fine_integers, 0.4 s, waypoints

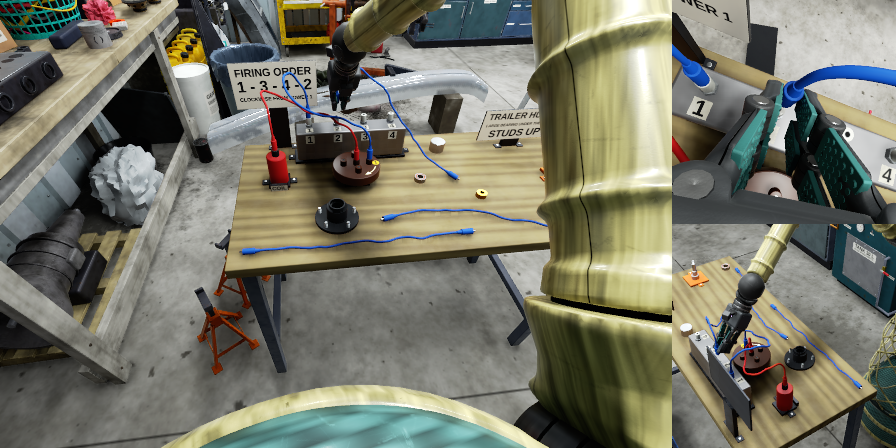R 1010 -300 201, 56 -5 -83, -9 -100 0, 15. Base. Camera 127 -24 619, 66 -20 -72, -29 -96 0
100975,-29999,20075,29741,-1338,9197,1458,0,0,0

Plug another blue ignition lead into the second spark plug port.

100835,-29799,16927,29734,-1327,9184,0,-2,0,0
